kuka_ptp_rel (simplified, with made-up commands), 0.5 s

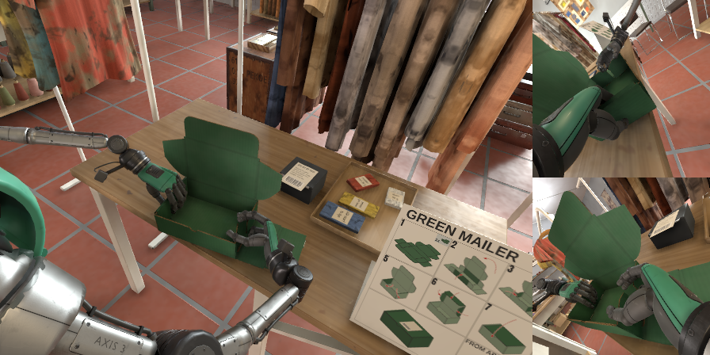R joints 17 37 -18 55 135 -69 -31, 468 -247 75, -14 97 -18, 99 15 4, 45, tips 22 17 124, 24 78 125, 8 76 125, -10 41 65, -21 39 58. L joints 47 29 -72 80 94 -39 -56, 451 -30 32, 4 -23 -97, -15 96 -24, 3, tips 17 -41 122, 23 -58 125, 4 -59 125, -13 -60 121, -26 -62 109. Torso joints 343. Base. Camera 26 -529 714, 68 32 -66, 49 -87 7

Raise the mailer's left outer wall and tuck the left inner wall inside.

R: PTP_REL {A1 0.12, A2 -0.04, A3 -0.01, A4 -0.26, A5 0.01, A6 -0.16, A7 -0.07}
R: GRIP(46.8)
L: PTP_REL {A1 7.05, A2 -3.29, A3 -6.97, A4 -0.03, A5 -13.28, A6 -4.82, A7 17.56}
L: GRIP(0.0)
